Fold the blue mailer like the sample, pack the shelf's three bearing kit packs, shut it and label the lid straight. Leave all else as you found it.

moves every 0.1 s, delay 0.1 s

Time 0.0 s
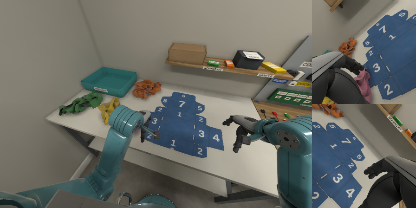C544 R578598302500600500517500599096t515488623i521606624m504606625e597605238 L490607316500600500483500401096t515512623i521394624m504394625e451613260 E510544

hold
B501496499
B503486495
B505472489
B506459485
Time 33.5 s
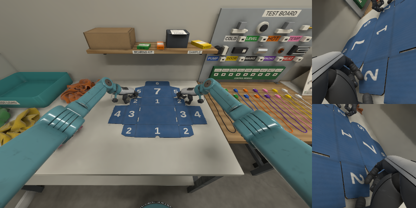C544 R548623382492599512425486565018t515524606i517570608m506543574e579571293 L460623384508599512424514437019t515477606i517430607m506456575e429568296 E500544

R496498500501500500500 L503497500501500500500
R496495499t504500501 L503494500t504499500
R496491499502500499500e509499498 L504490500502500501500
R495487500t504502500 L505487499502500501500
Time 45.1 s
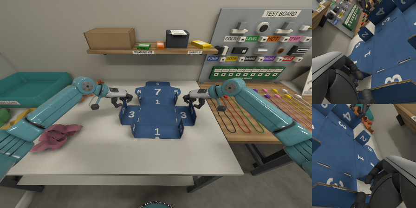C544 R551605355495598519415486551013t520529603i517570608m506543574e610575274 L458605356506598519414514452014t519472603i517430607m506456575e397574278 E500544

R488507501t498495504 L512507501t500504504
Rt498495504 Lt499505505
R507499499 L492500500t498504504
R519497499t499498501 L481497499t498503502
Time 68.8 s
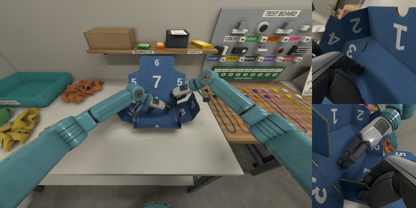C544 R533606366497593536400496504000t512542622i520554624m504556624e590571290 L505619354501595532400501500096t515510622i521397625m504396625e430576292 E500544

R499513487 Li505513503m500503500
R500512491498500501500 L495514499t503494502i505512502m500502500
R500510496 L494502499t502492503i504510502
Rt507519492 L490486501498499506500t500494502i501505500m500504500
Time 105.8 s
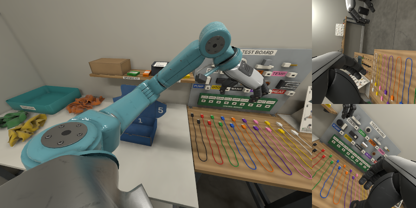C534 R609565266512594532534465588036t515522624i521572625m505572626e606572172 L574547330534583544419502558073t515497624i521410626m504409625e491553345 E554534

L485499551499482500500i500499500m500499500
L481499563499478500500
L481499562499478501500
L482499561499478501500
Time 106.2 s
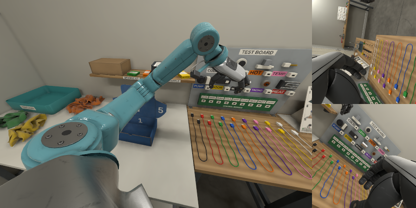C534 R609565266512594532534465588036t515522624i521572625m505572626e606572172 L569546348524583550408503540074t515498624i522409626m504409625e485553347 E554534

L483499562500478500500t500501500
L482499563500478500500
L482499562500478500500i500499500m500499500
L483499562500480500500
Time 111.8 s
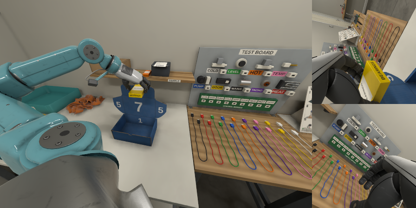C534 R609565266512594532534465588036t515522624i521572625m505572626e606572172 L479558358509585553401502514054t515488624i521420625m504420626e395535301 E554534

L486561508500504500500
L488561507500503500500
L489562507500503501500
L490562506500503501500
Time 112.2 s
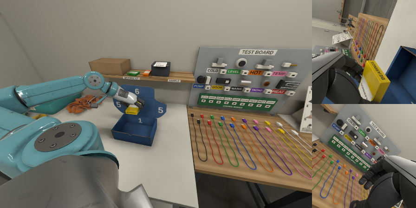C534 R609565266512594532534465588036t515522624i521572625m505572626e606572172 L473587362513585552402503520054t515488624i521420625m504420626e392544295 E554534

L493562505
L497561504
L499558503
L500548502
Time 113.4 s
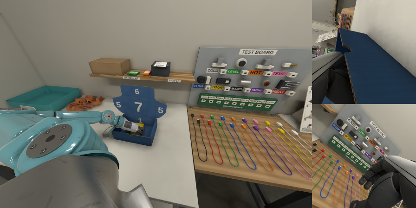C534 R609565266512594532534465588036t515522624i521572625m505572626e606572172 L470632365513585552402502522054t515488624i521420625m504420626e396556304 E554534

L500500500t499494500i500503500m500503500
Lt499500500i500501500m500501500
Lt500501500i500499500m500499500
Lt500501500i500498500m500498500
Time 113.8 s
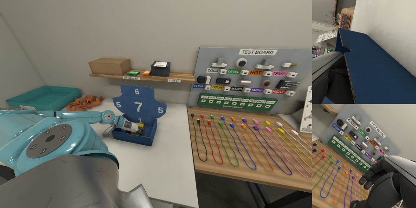C534 R609565266512594532534465588036t515522624i521572625m505572626e606572172 L470632365513585552402502522056t515490625i521419625m504419626e396556304 E554534

Lt500501500i500497500m500497500
Lt500502500i500497500m500497500
Lt500507500i500492500m500492500
hold
hold
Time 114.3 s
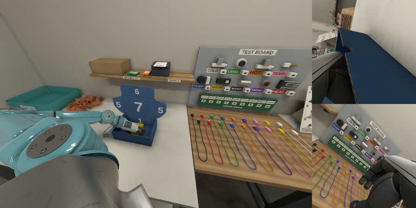C534 R609565266512594532534465588036t515522624i521572625m505572626e606572172 L470632365513585552402502522067t515495625i522412625m504412626e396556304 E554534

hold
L500485498
L499456494
L498435491499499500500t500501500i500498500m500498500
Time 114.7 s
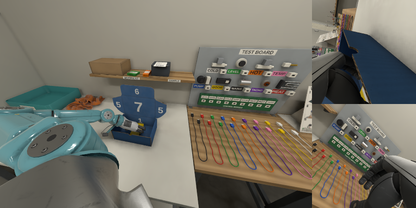C534 R609565266512594532534465588036t515522624i521572625m505572626e606572172 L470627364513585552402502522073t515498625i522410625m504410626e396555303 E554534

L498429491498496499500
L499429493497491498500t500504500i500495500m500495500
L500429497495485496500e496473481
L501428499493480495500t500505500i499495500m500495499e499472485
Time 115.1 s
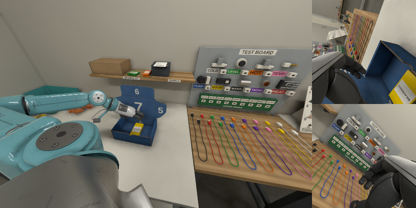C534 R609565266512594532534465588036t515522624i521572625m505572626e606572172 L469597361510586550401504513079t515500625i522406625m504406626e392542294 E554534

L501427500492477495500t500505500i499496500m500495499e502469488
L502428501492476494500t500505500i500495500m500495500e504471493
L503428503492475494500t500505499m500495500e504485504
L503433510492473494500t500504499i500496500m500496500e507488517
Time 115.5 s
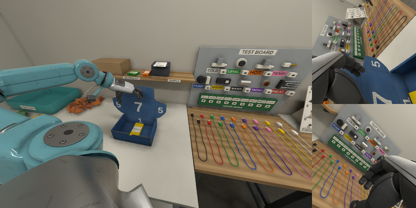C534 R609565266512594532534465588036t515522624i521572625m505572626e606572173 L469566361501591541403511479092t515507624i521400625m504400625e392529289 E554534

L505442521491471493500t500504499i500496499m500495500e513478525
L509457532491470492500t500504499i500496499m500496500
L512473542491470493500
L513486551491470493500
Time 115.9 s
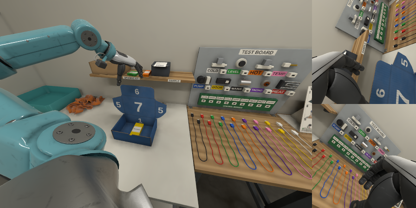C534 R609565266512594532534465588036t515522624i521572625m505572626e606572173 L473544373494596526425513435096t515512623i521394624m504394625e401516303 E554534

L514495557491471493500
L514500558491472493500
L513501555492473494500
L511501553493475495500
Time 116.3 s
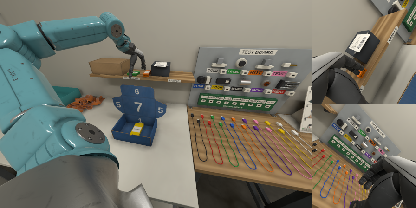C534 R609565266512594532534465588036t515522624i521572625m505572626e606572172 L478543392496599511454508411096t515513623i521394624m504394625e413511317 E554534

L511503552495480496500
L510505551496485496500
L509506550498489497500
L508506548
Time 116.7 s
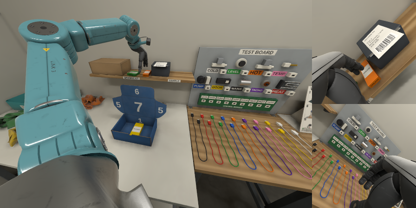C534 R609565266512594532534465588036t515522624i521572625m505572626e606572172 L483544414500600501481501402096t515513623i521394624m504394625e431508331 E554534

L507506546501498500500
L506506539501500500500
L504504523
hold
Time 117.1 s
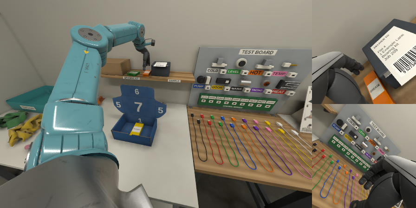C534 R609565266512594532534465588036t515522624i521572625m505572626e606572172 L486547431500600501484501401096t515513623i521394624m504394625e451511340 E554534

hold
hold
L500500501
hold
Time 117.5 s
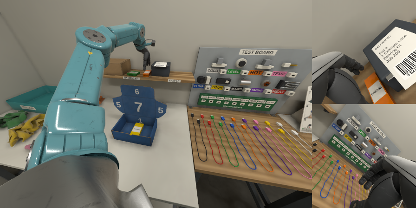C534 R609565266512594532534465588036t515522624i521572625m505572626e606572172 L486547431500600502483502401096t515513623i521394624m504394625e453512341 E554534

L500505502
L501512503
L501517504
L500518503
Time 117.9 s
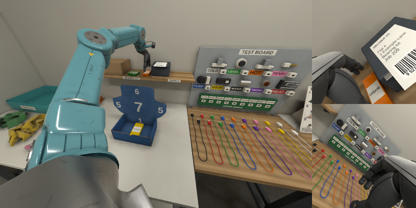C534 R609565266512594532534465588036t515522624i521572625m505572626e606572172 L486550432500600502483502401096t515513623i521394624m504394625e454513342 E554534

L500517501
L500517500t500499500i500501500m500501500
L500512500t500495501i500505501m500505500
Li500506501
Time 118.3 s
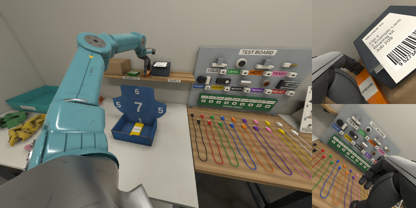C534 R609565266512594532534465588036t515522624i521572625m505572626e606572172 L486558433500600502483502401096t515511623i521396625m504396625e451515343 E554534

L501501500t500493501i500507501m500505500
L500500500t500497501i500501500m500505500
Lt500493502i500503501m500501500
Lt500488503i500506502m500501501
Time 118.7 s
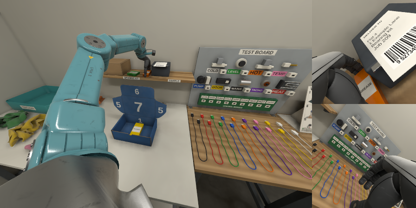C534 R609565266512594532534465588036t515522624i521572625m505572626e606572172 L486558433500600502483502401094t515508624i521399625m504400625e451515343 E554534

Lt500483502i500510502m500503500
Lm500505500
Lt500486502i499511502
hold
L499487491
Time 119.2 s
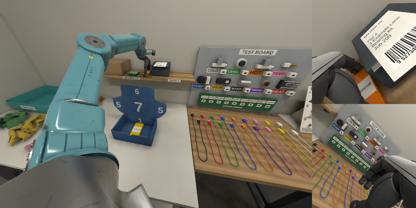C534 R609565266512594532534465588036t515522624i521572625m505572626e606572172 L486558433500600502483502401091t515505624i521400625m504400625e451515343 E554534

L497469479500501500500
L493468465500502500500
L491481454500503500500
L490493449499505500500
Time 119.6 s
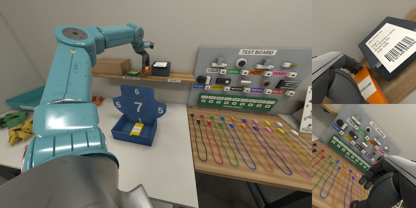C534 R609565266512594532534465588036t515522624i521572625m505572626e606572173 L484548422500600502481502402091t515505625i521400625m504400625e443511338 E554534

L491496449499509500500
L492497450499512500500e460507477
L491498452499517500500e464503473
L488499454499522501500
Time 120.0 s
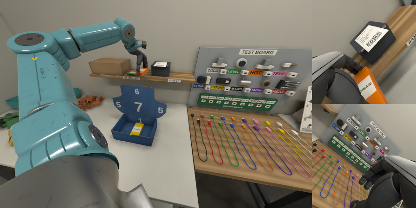C534 R609565266512594532534465588036t515522624i521572625m505572626e606572172 L481546401501600503467503405091t515505625i521400625m504400625e423514329 E554534

L488502458499526501500
L489503462499528500500
L489502464499529500500
L489501464499529501500
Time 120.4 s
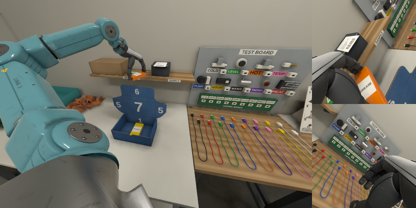C534 R609565266512594532534465588036t515522624i521572625m505572626e606572172 L476546382502600502431503428091t515505625i521400625m504400625e407521317 E554534

L489502464499528501500
L490502464499528500500
L490507466499529500500
L490514468499529500500
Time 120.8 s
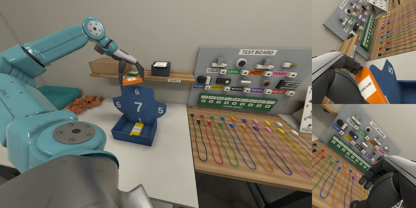C534 R609565266512594532534465588036t515522624i521572625m505572626e606572172 L472547368502600502410503457091t515505625i521400625m504400625e403526313 E554534

L492530474499526501500
L494548482499523501500
L496560489499520500500t502487502
L498563494499517500500
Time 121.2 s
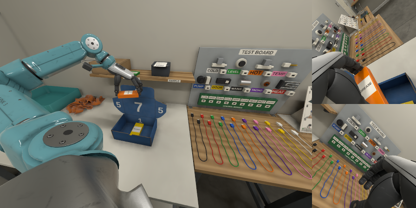C534 R609565266512594532534465588036t515522624i521572625m505572626e606572172 L469566358502600500400502496091t515505625i521400625m504400625e398534308 E554534

L499564496500515500500
L499564497500514500500
L499564498500512500500
L499564499500510500500t499487502m500504501
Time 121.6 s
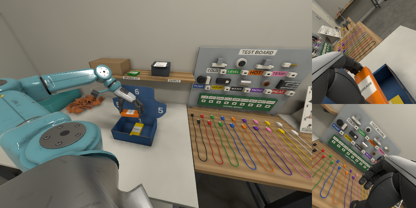C534 R609565266512594532534465588036t515522624i521572625m505572626e606572173 L468591357502600500401502515091t516506625i521400625m504400625e398538309 E554534

L499561501500506500500
L500558502
L500547502501501501500
L500533502
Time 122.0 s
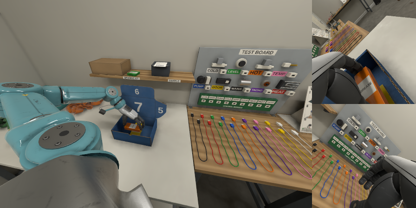C534 R609565266512594532534465588036t515522624i521572625m505572626e606572172 L468616357502600499403502522091t515506625i521400625m504400626e401542315 E554534

L501523502
L500519501
L500513500
hold
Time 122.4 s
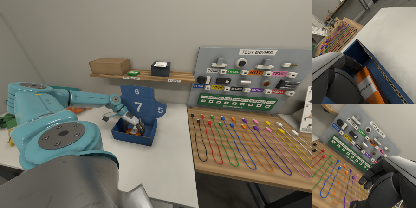C534 R609565266512594532534465588036t515522624i521572625m505572626e606572172 L468626358502600500403502523091t515506625i521400625m504400626e404544320 E554534

hold
Lt500488502i500509502
L500500500t500495501i500504501m500502500
Lt500501500i500499500m500499500
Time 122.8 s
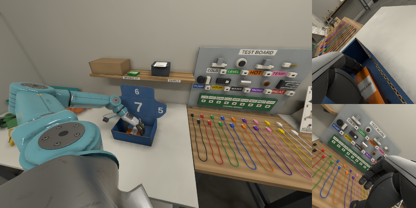C534 R609565266512594532534465588036t515522624i521572625m505572626e606572172 L468627358502600500403501523091t515506624i521400625m504400626e405545320 E554534

hold
Lt500501500i500499500m500498500
Lt500501500i500499500m500498500
Lt500502499i500497499m500496500
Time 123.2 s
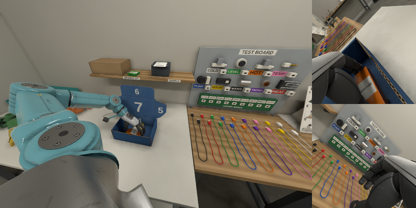C534 R609565266512594532534465588036t515522624i521572625m505572626e606572172 L468627358501600500403501523096t515509624i521398625m504398626e405545320 E554534

Lt500503499i500496499
Li500497499
Li500499500
hold
Lm500499499
hold
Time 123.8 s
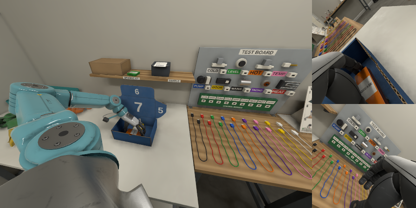C534 R609565266512594532534465588036t515522624i521572625m505572626e606572172 L468627358501600500403501523096t515512623i521394624m504395626e405545320 E554534

Lm500499500
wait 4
L500499500
L501479503
L502450507500499500500t501499501i500501501m500502500
L500431507500496500500
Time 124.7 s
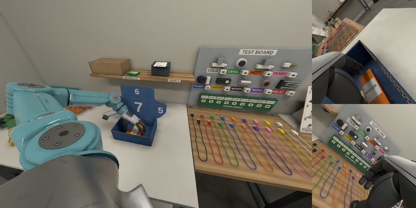C534 R609565266512594532534465588036t515522624i521572625m505572626e606572172 L469621359502600500403502523096t515512623i521394624m504393625e404544319 E554534

L498427506501492501500t500496501i500503501m500501500
L495427504503486502500i500503501e488487478
L493428503504481502500t500493502i500507502m500502500e489487477
L491427502505479502500t500497501i500503500m500503500e491485479
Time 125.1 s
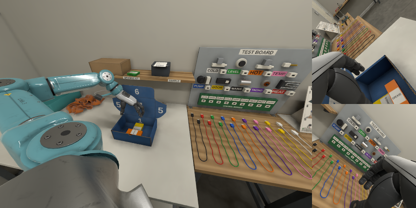C534 R609565266512594532534465588036t515522624i521572625m505572626e606572172 L467590361499600504400499507096t515509624i521398625m504395625e399538311 E554534

L491427501505478503500t500497500i500502500m500505500
L491429505505476503500t500498500i500501499m500505500
L492431510505474503500i500502500m500505500
L493442523506472503500t500501500i500501500m500501500
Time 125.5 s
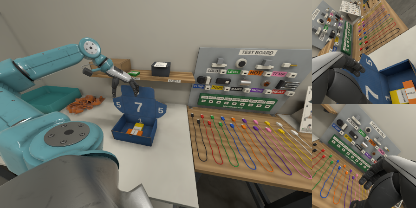C534 R609565266512594532534465588036t515522624i521572625m505572626e606572173 L463560363493599510404496474088t515504625i521402626m504401625e397531304 E554534

L494457536507470503500t500495501i500504501m500502500
L495475549507469504500t500499500i500501500
L497489559508469504500t500498500i500501500
L497498565508469504500t500494501i500504500m500503500
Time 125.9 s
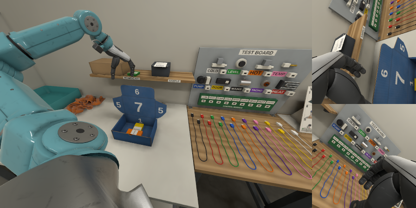C534 R609565266512594532534465588036t515522624i521572625m505572626e606573172 L460543383480597514428495430083t515502625i521405626m504403625e405517311 E554534

L497501567508469504500t500503499i500499499m500501500e534482532
L499503563507474503500t500502500i500499500e536487533
L502504558506482503500t500503499i500497500m500499500e535499534
L503505554505486502500e535504533
